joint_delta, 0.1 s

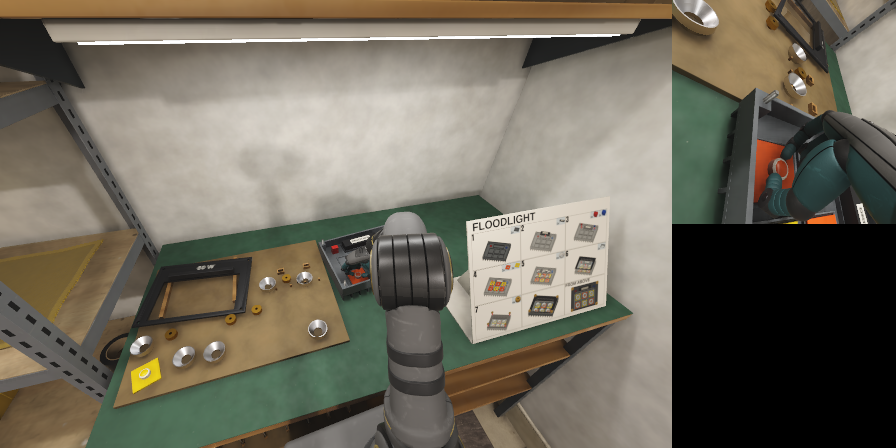R joints 1 25 -27 104 53 60 -116, 477 -83 35, 3 -8 -100, 52 85 -6, 12, tips 15 21 91, 15 53 92, 5 38 53. Torso joints 494. Base. Camera 22 132 618, 75 -24 -62, -31 -95 0

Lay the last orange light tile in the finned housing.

R482454489478454537561509t499492501i499509500m500499504 B500500500
